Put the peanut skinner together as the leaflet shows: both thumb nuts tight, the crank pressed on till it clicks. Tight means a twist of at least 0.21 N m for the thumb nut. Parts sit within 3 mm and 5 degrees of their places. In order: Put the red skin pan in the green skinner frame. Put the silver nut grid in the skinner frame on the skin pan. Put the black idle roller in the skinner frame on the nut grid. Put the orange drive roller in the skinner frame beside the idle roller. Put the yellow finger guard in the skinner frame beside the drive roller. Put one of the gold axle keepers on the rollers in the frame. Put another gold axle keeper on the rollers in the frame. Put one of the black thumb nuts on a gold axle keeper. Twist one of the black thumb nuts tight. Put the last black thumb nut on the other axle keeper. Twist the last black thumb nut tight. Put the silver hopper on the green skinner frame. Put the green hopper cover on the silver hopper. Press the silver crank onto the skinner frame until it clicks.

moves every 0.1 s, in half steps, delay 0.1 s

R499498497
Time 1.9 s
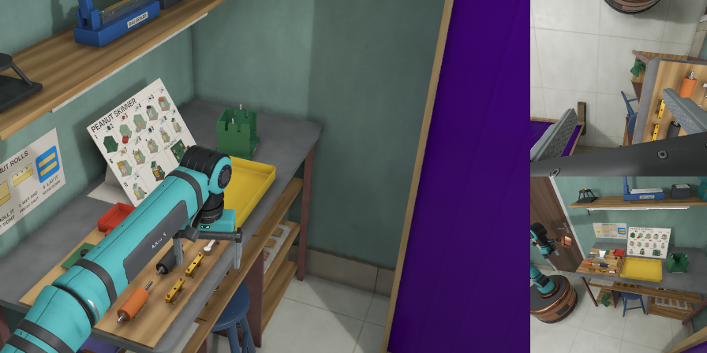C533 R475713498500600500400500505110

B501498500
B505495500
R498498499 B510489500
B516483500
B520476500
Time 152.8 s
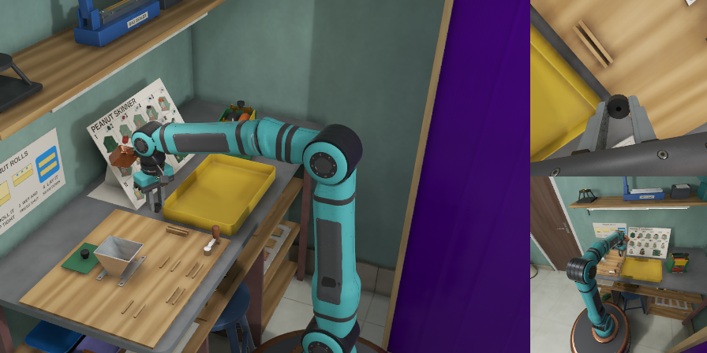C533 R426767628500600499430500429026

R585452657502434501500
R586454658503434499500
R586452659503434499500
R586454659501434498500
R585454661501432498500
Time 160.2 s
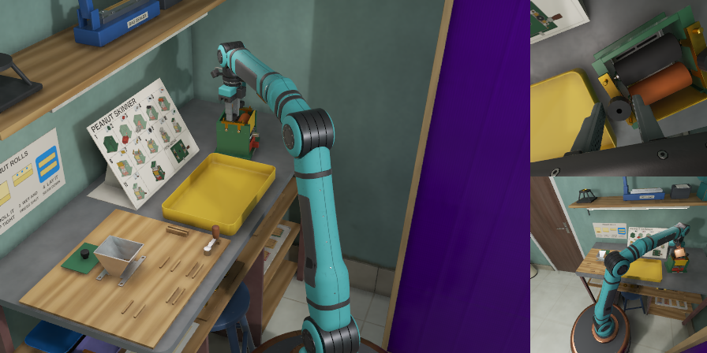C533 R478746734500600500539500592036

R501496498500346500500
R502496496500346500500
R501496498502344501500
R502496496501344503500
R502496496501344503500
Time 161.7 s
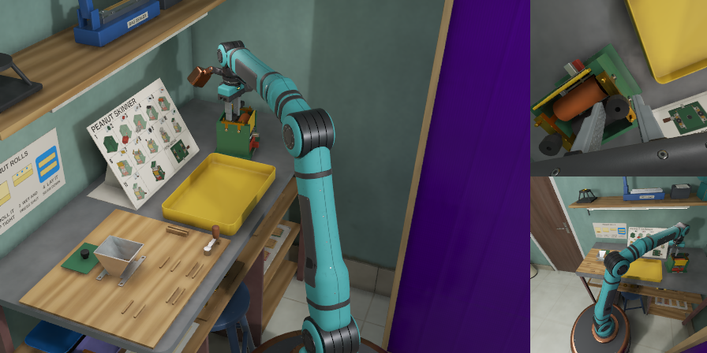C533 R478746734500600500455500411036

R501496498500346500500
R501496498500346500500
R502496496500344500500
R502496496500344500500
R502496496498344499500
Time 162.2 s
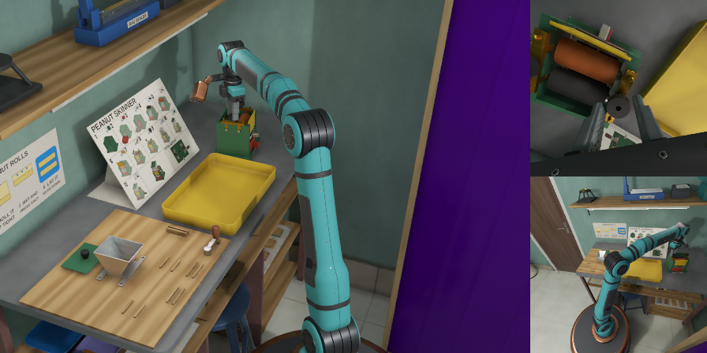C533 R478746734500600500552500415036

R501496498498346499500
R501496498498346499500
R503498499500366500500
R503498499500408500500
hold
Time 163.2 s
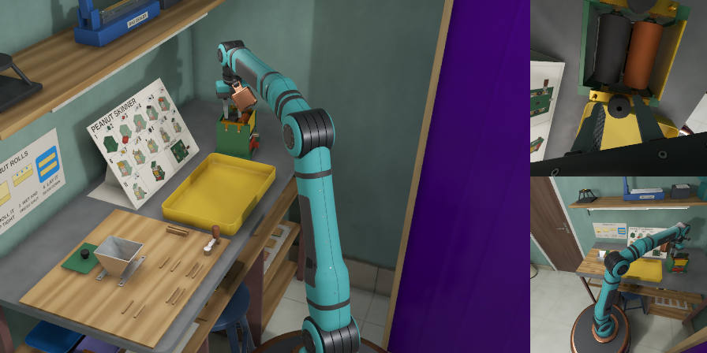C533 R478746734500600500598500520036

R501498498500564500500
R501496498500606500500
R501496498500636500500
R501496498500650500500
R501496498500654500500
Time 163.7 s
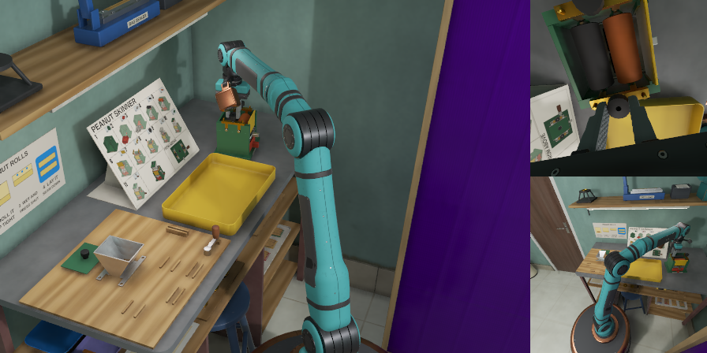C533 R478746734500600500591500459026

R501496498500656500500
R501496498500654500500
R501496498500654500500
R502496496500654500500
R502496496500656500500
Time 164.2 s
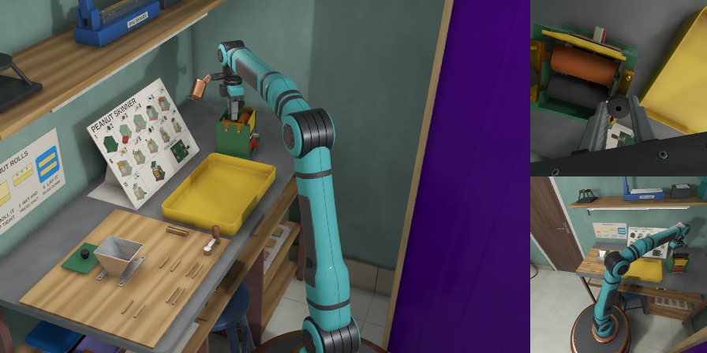C533 R478746734500600500523500403026

R502496496500656500500
R502496496500656500500
R502496496501654498500
R502496496500654500500
R502496496500654500500
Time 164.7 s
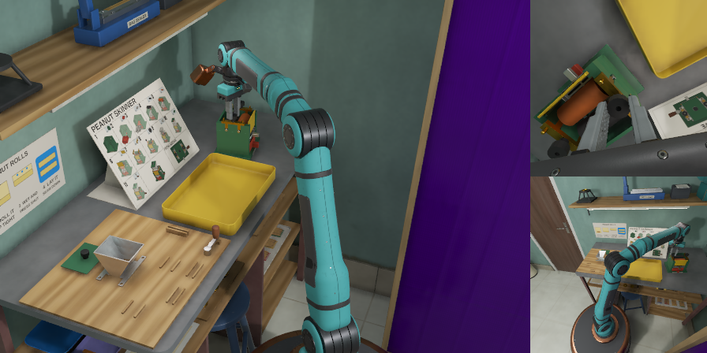C533 R478746734500600500429500430026

R502496496500656500500
R502496496500656500500
R502496496500656500500
R500496496498654499500
R500496496498654499500
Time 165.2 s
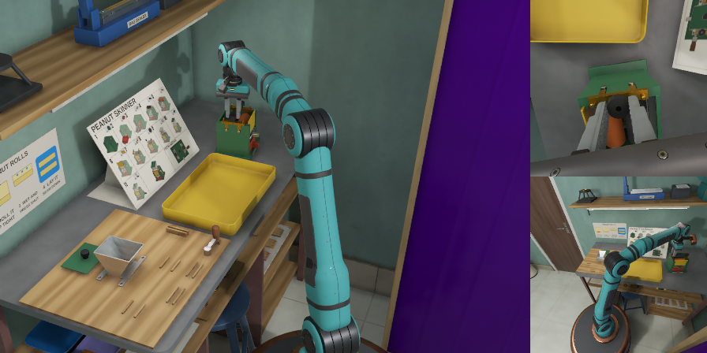C533 R478746734500600500403500524026

R500496496498654499500
R500496496500656500500
R500496496500656500500
R499496497500656500500
R499496497500654500500
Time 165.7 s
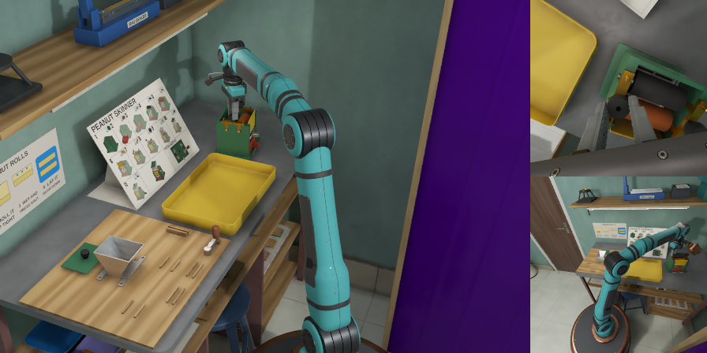C533 R478746734500600500470500595026

R499496497500654500500
R501496498500654500500
R501496498499652502500
R501496498499618502500
R501496498499574502500
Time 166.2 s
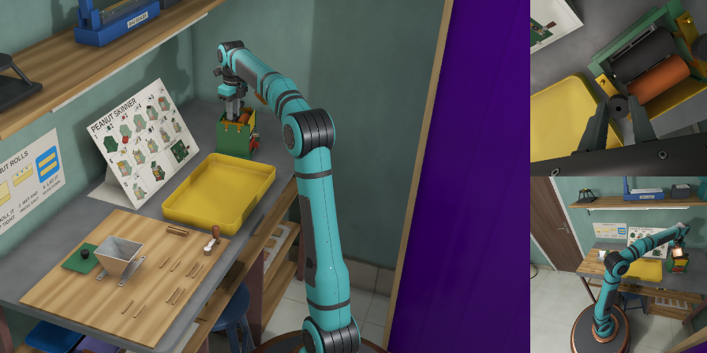C533 R478746734500600500571500571026

hold
hold
hold
hold
R499496497500454500510
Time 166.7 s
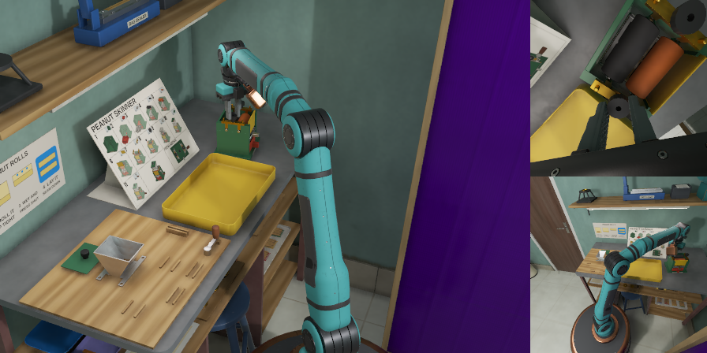C533 R478746734500600500581500559026

R499496497500408500500
R501496498500368500500
R504496497500352500500
R504496497500348500500
R502498496500346500500
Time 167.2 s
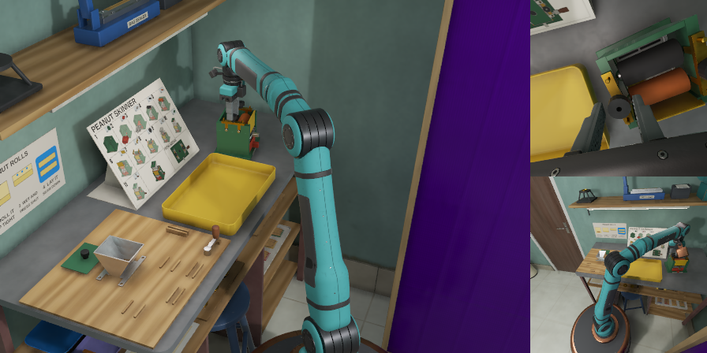C533 R478746734500600500529500596036

R501498498500346500500
R501498498501344503500
R501496498501344503500
R502496496501344503500
R502496496502346501500
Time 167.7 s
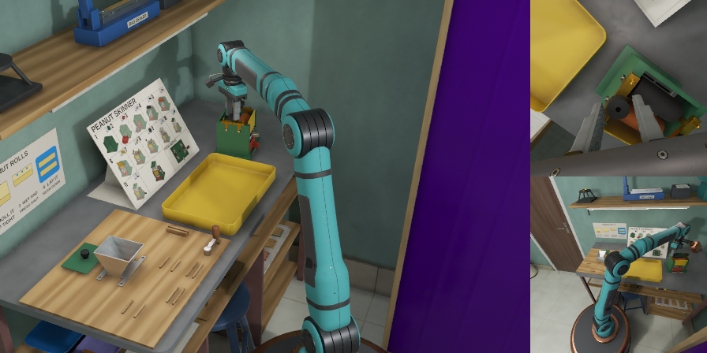C533 R478746734500600499433501575036

R502498496502346501500
R503498499502346501500
R503498499500346500500
R503496499500344500500
R502496496499344502500
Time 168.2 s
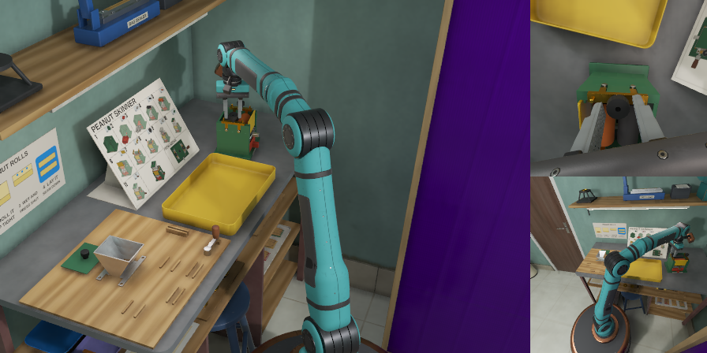C533 R478746734501600500404501472036

R502496496499344502500
R504498497499346502500
R503498499499346502500
R503498499499346502500
R501496498499346502500
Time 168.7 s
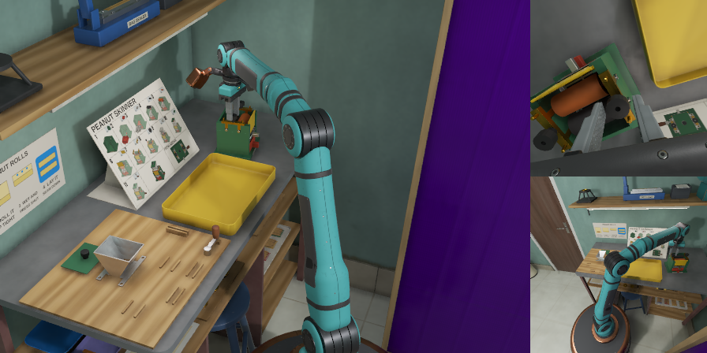C533 R478746734500600500464500407036

R501496498499346502500
R501496498500344500500
R501498498500344500500
R501498498500344500500
R502498496500346500500
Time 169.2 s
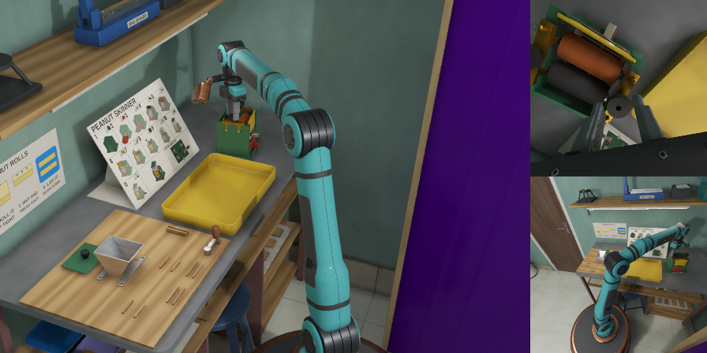C533 R478746734500600500561500421036

R504498497500346500500
R504498497500346500500
R503496499500366500500
R501496498498408499500
hold
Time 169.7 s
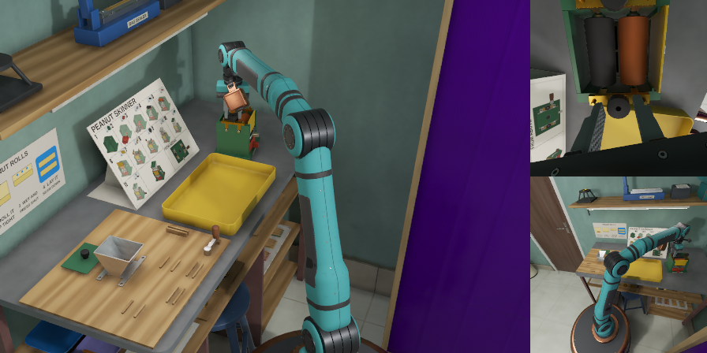C533 R478746734499600500600501506036

hold
hold
hold
hold
R501498498502546501464
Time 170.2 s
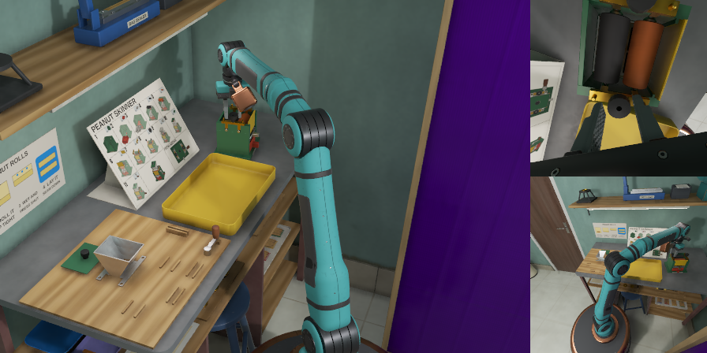C533 R478746734500600499598500520036

R501498498502590501500
R501498498500630500500
R501498498500648500500
R501498498500654500500
R501498498500654500500
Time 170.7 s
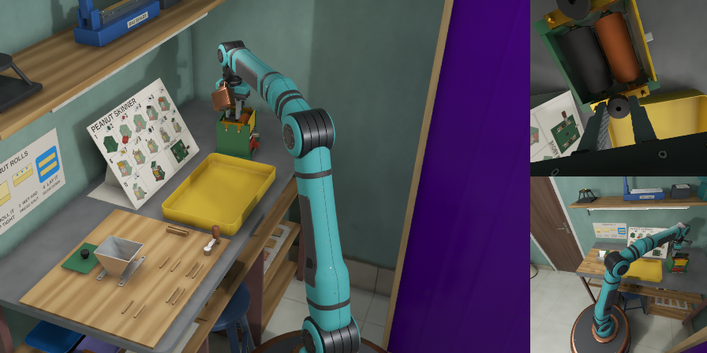C533 R478746734500600500590500457026

R501498498500654500500
R501498498500654500500
R501496498500656500500
R502496496500656500500
R502496496500656500500
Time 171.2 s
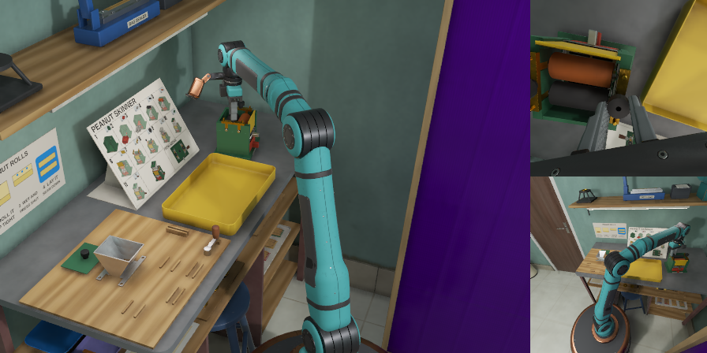C533 R478746734500600500511500401026

R502496496500654500500
R502496496500654500500
R502496496500654500500
R502496496500656500500
R502496496500656500500
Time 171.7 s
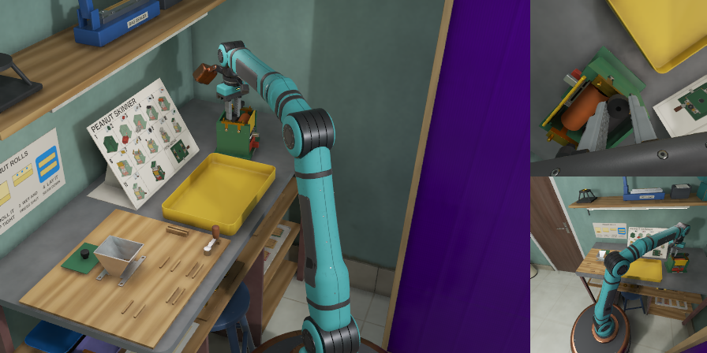C533 R478746734500600500421500439026

R502496496500656500500
R502496496500654500500
R502496496500654500500
R500496496500654500500
R500496496500656500500
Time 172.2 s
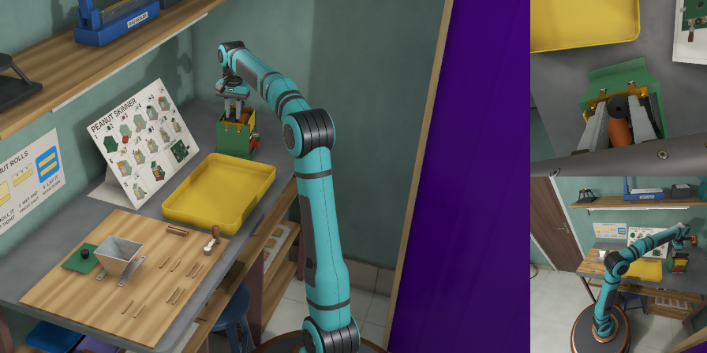C533 R478746734500600500407500536026

R500496496500656500500
R500496496500656500500
R502496496500654500500
R501496498500654500500
R501496498500654500500
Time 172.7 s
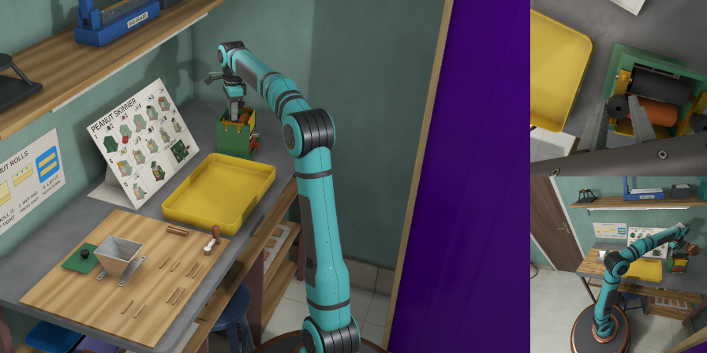C533 R478746734500600500492500600026

R501496498500656500500
R499496497500656500500
R499496497499634502500
R499496497499592502500
hold
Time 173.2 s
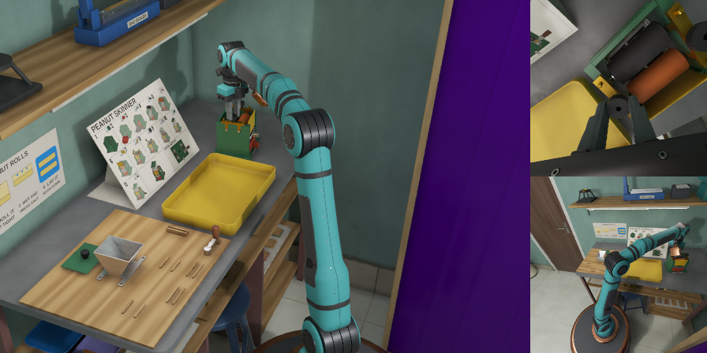C533 R478746734500600500572500570026

hold
hold
hold
hold
R501496498499454502510
R501496498499408502500
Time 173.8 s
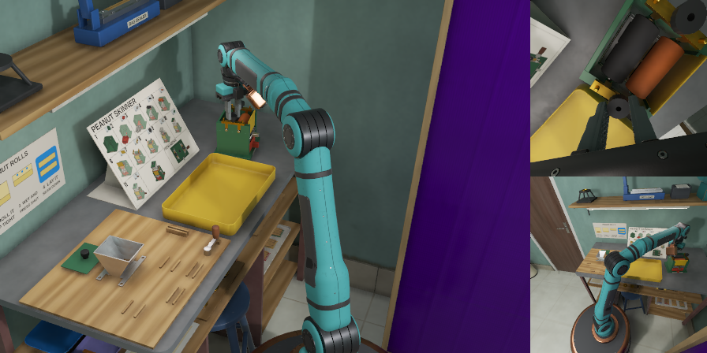C533 R478746734500600500581500559026

R501496498499368502500
R504496497500352500500
R502496496502346501500
R502496496502346501500
R502498496502344501500
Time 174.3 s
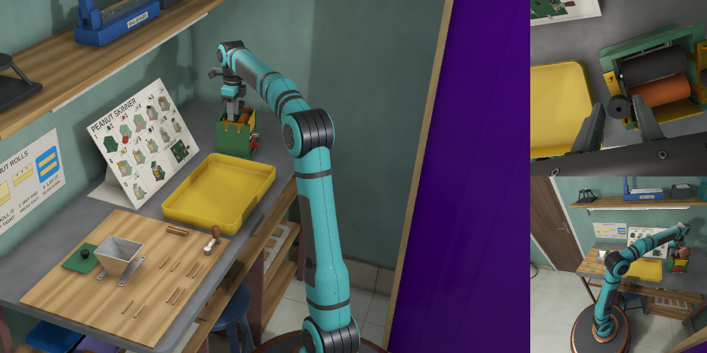C533 R478746734500600499519501598036

R501498498502346501500
R501498498502344501500
R501496498502346501500
R504496497500344500500
R504496497500346500500
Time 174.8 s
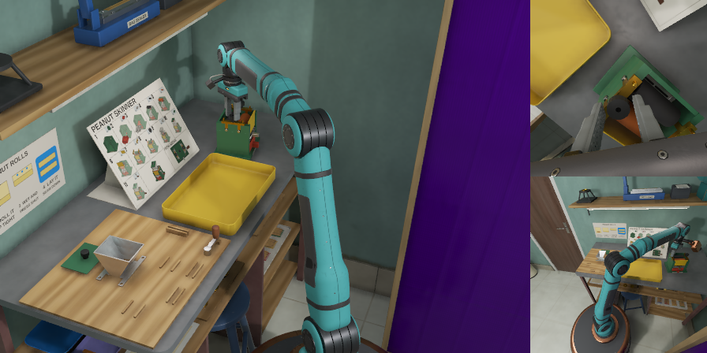C533 R478746734500600500426500568036

R504498497500346500500
R501498498501346503500
R501498498501344503500
R501496498499344502500
R503496499499344502500
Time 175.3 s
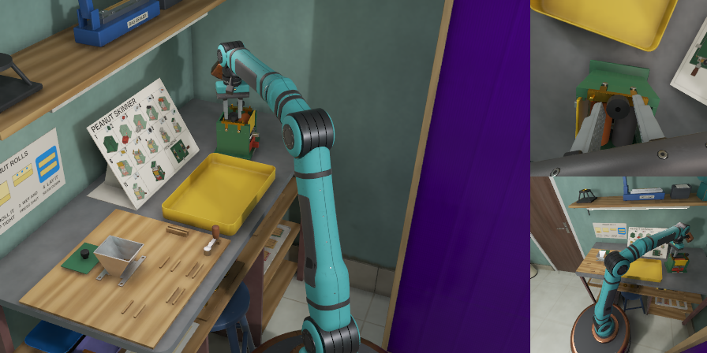C533 R478746734500600500407500463036

R503496499499346502500
R504498497499346502500
R502498496499346502500
R502498496500344500500
R501498498500344500500
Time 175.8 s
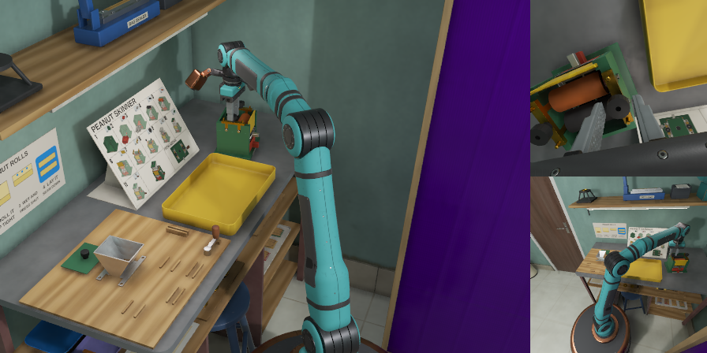C533 R478746734500600500483500401036

R501496498500344500500
R501496498499346502500
R501496498499346502500
R503498499500346500500
R503498499500346500500
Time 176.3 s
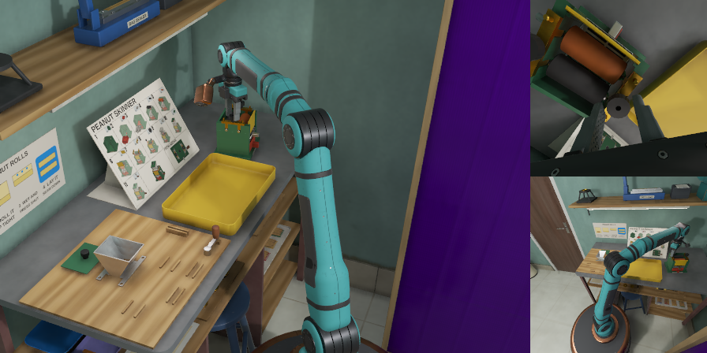C533 R478746734499600500576500435036

R501498498500346500500
R502496496500366500500
R502496496501408498500
hold
hold
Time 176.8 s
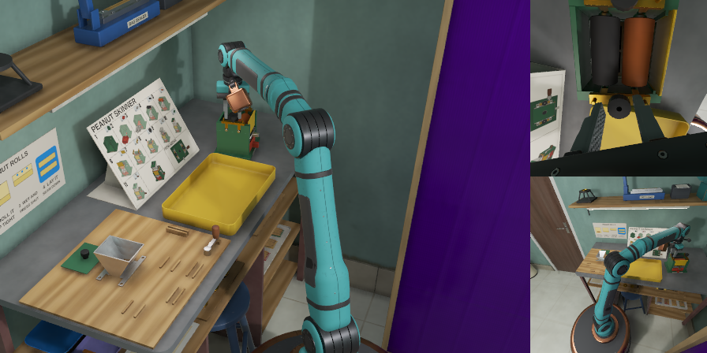C533 R478746734499600500599501512036

R501498498
R501498498500498500500
hold
hold
hold
R503496499500546500464
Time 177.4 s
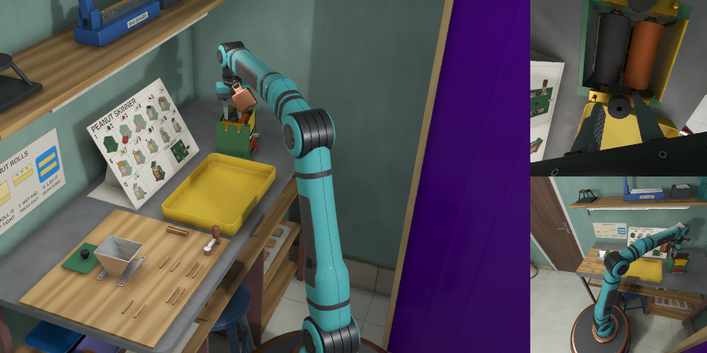C533 R478746734500600500598500520036

R503496499500592500500
R503496499500632500500
R501496498500648500500
R501496498500652500500
R501496498500654500500
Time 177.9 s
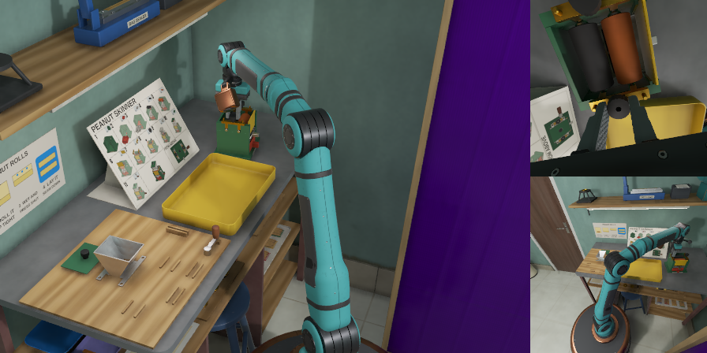C533 R478746734500600500590500457027

R501496498500656500500
R501496498500656500500
R501496498500656500500
R502496496500654500500
R502496496500654500500
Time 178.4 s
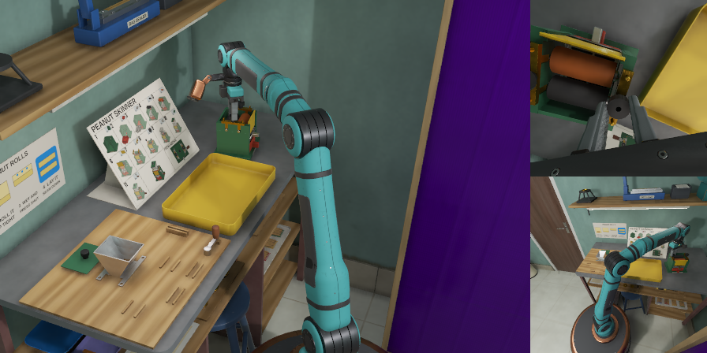C533 R478746734500600500521500402027

R502496496500654500500
R502496496500656500500
R502496496500656500500
R502496496500656500500
R502496496500654500500
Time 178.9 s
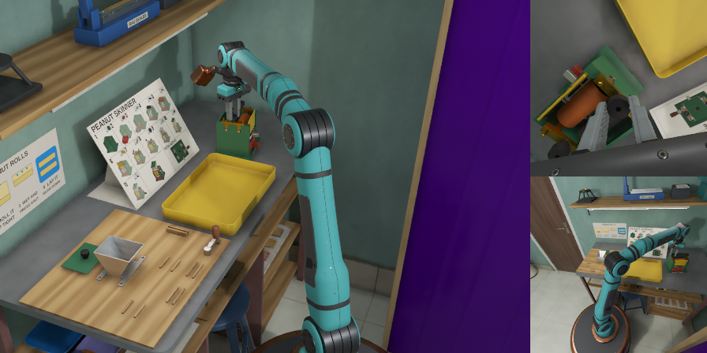C533 R478747734500600500427500431027

R502496496500654500500
R502496496500654500500
R502496496500656500500
R500496496500656500500
R500496496500656500500
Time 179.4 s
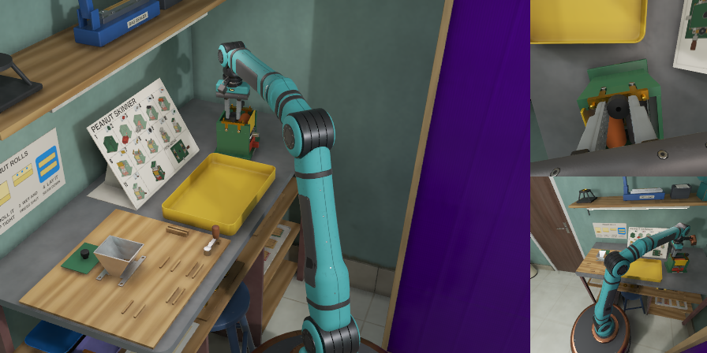C533 R478747734500600500403500526027

R500496496500654500500
R500496496500654500500
R501496498498654499500
R501496498498656499500
R501496498498656499500
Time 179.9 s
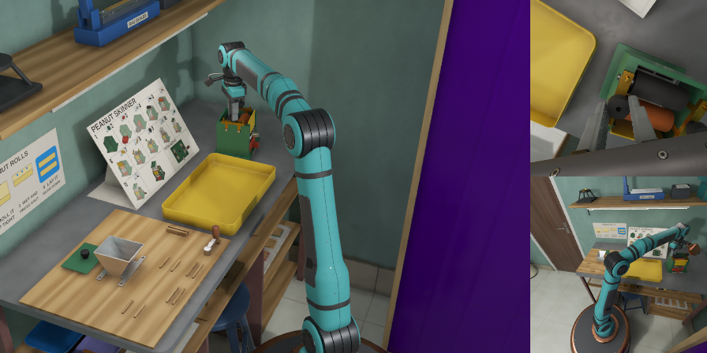C533 R478747734500600500472500596027

R501496498500656500500
R499496497500654500500
R499494497500634500500
R499494497500592500500
hold
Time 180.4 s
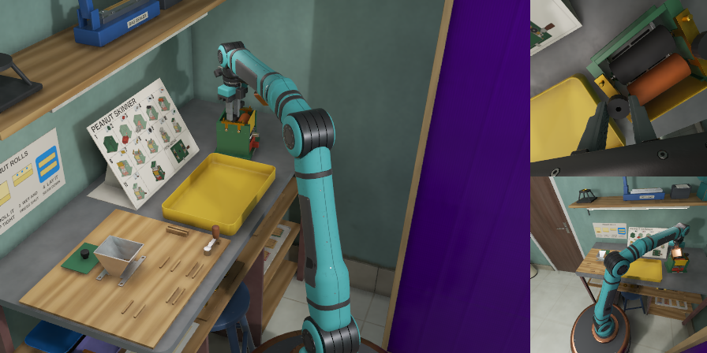C533 R478747734500600500566500575027

hold
hold
hold
hold
R501494498499454502510
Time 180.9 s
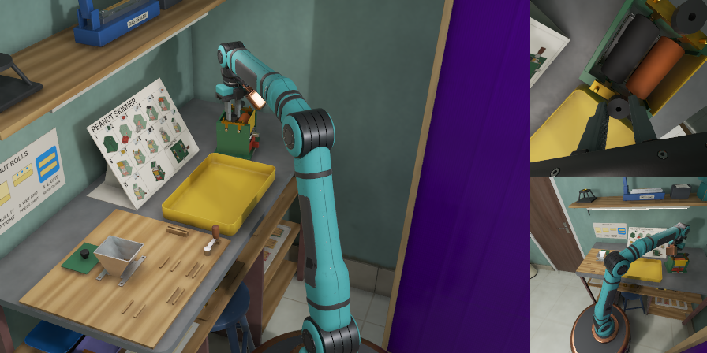C533 R478747734501600500581499559027

R501494498499408502500
R501496498499368502500
R504498497500352500500
R502498496500348500500
R502498496502346501500
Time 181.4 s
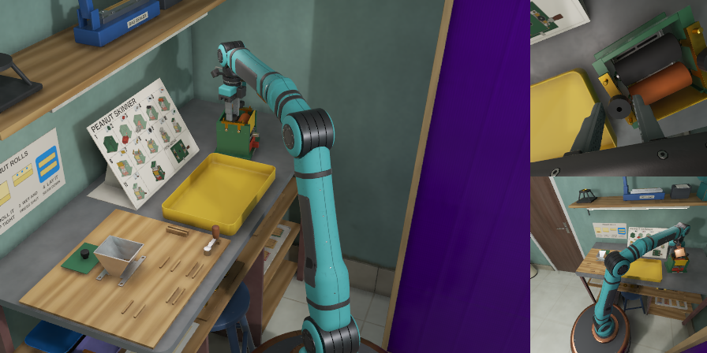C533 R478746734500600499539501592037

R502498496502346501500
R501498498502346501500
R503498499502346501500
R503498499502346501500
R504498497500346500500
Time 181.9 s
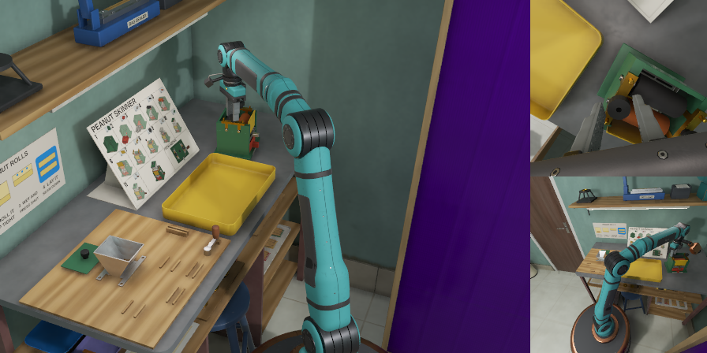C533 R478746734500600500442500582037

R502496496500346500500
R502496496500346500500
R501496498501346503500
R503498499501346503500
R503498499499346502500
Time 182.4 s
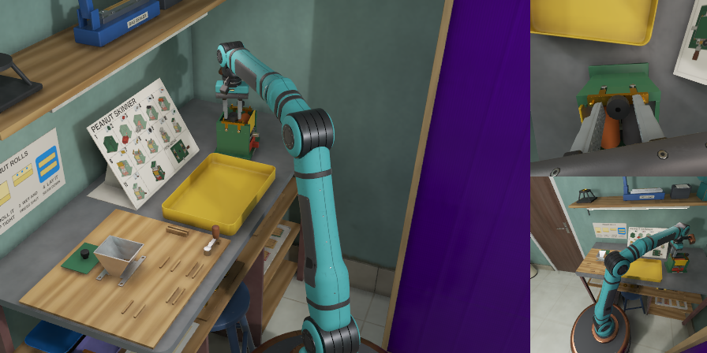C533 R478747734501600500400501494037

R501498498499346502500
R501496498499346502500
R502496496499346502500
R504496497499346502500
R504498497500346500500
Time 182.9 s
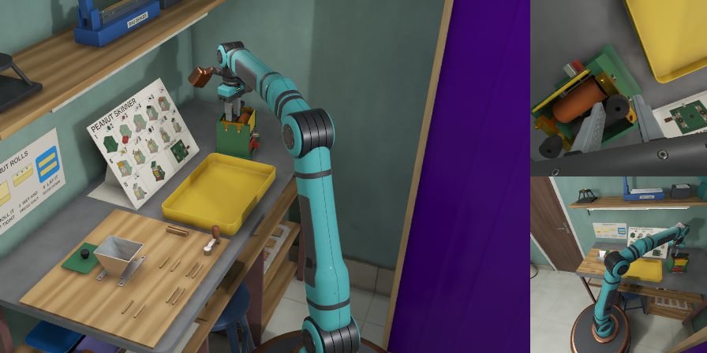C533 R478747734500600500453500412037

R501498498500346500500
R501498498500346500500
R501496498499346502500
R501496498499346502500
R503496499500346500500
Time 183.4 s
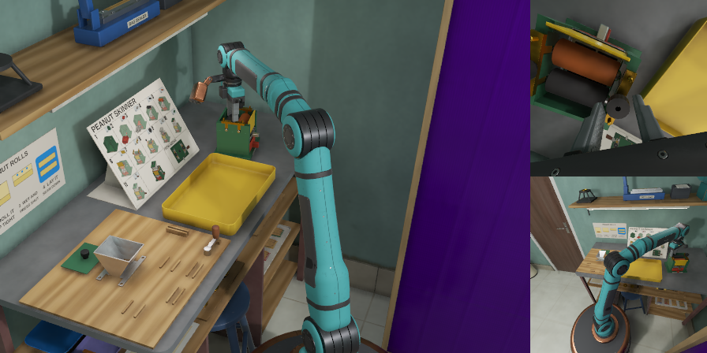C533 R478747734500600500550500414037

R501496498500346500500
R501498498500346500500
R502498496498366499500
R504498497501408498500
R504496497501452498500
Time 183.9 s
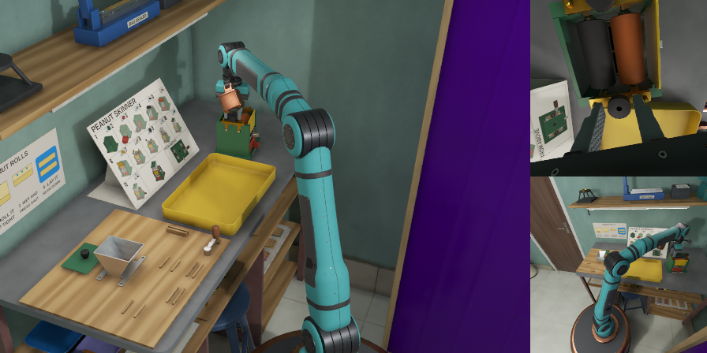C533 R478747734499600500600501496037

R501496498
R501496498
hold
hold
R502498496500546500463
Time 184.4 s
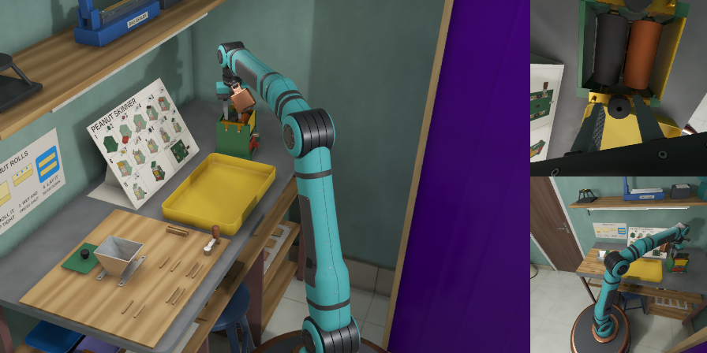C533 R478747734500600500599500517037

R502498496500592500500
R501498498500632500500
R501498498500648500500
R501498498500654500500
R501496498500654500500
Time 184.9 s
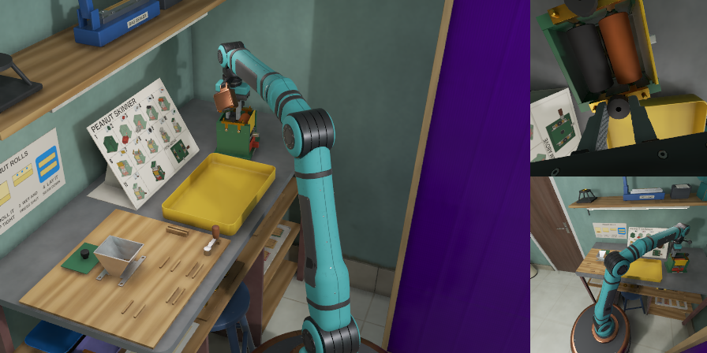C533 R478747734500600500593500464027

R501496498500654500500
R501496498500654500500
R502496496500656500500
R502496496500656500500
R502496496500656500500
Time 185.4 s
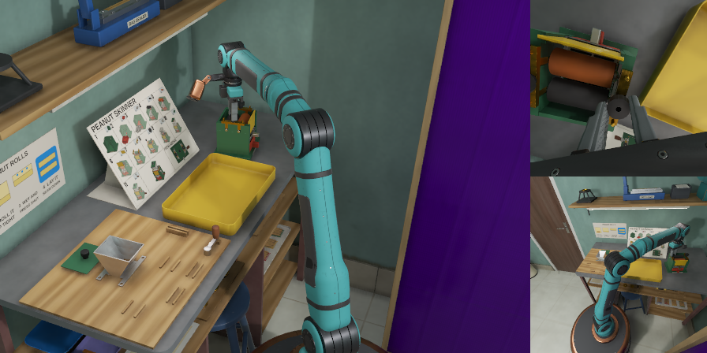C533 R478747734500600500518500402027

R502496496500656500500
R502496496500656500500
R502496496500656500500
R502496496500654500500
R502496496500654500500
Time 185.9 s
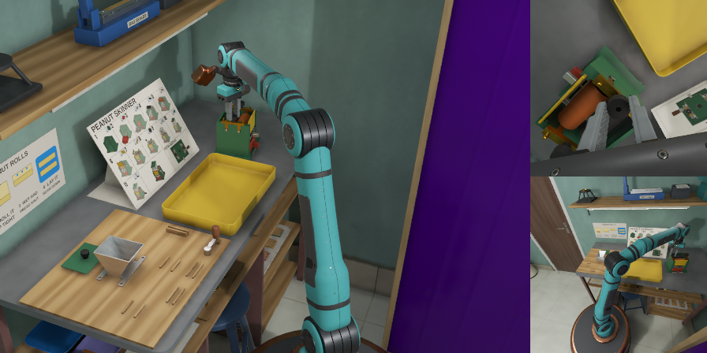C533 R478747734500600500425500434027

R502496496500654500500
R502496496500656500500
R501496498500658500500
R501496498501658498500
R501496498499658497500
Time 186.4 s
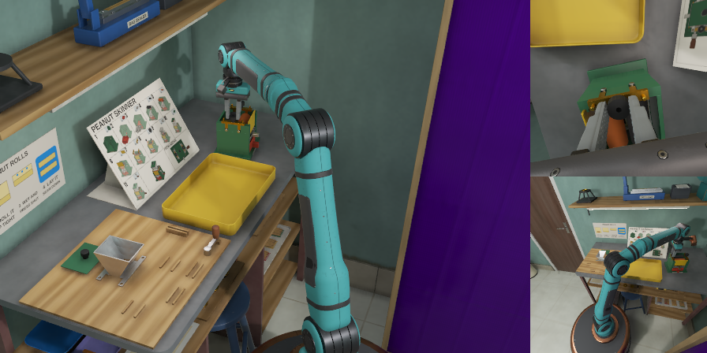C533 R478747734499600500404499529026

R501496498499650497500
R501496498500612500500
R501496498500568500500
hold
hold
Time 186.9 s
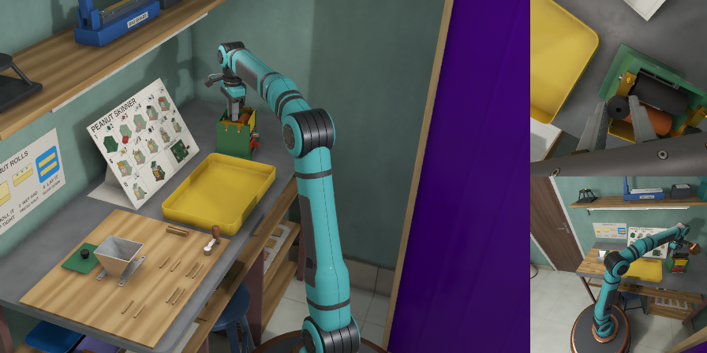C533 R478747734500600500460500592027

hold
hold
R504496497500534500500
R504496497500564500500
R504496497500592500500
